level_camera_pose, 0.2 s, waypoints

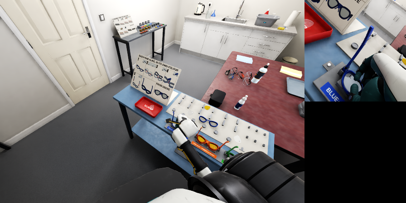R 164 690 421, -15 98 12, 27 -8 96, 0, tips 18 36 106, 19 58 108, 6 44 74, -10 40 66, -21 39 59. Base. Head -23 47. Camera 714, 0 73 68, 100 0 0
R541672355485598512527492596000t500500500i500500500m500500500r500500500l500500500 B500500500 E500500

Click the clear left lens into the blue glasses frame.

R541674355485598512527493596001
